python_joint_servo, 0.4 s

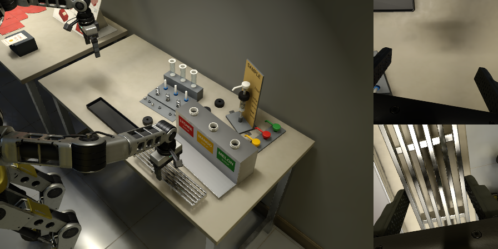R joints 95 43 -124 68 -74 64 -84, 531 -342 57, 0 0 -100, -97 -23 0, 74. L joints 119 43 -122 82 112 -82 32, 510 280 240, 0 0 -100, 0 100 0, 110. Torso joints 405. Base. Camera 209 -1016 1062, 36 60 -72, 86 -52 0
right.servo_j([1.660, 0.751, -2.160, 1.183, -1.284, 1.111, -1.458])
right.gripper.move(0.074)
left.servo_j([2.070, 0.756, -2.124, 1.430, 1.955, -1.437, 0.550])
left.gripper.move(0.110)
torso.move(0.405)
base.move(0.000, 0.000, 0.000)

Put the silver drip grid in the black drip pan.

right.servo_j([1.722, 0.626, -2.190, 1.376, -1.322, 1.080, -1.163])
right.gripper.move(0.066)
left.servo_j([2.070, 0.757, -2.124, 1.432, 1.954, -1.435, 0.551])
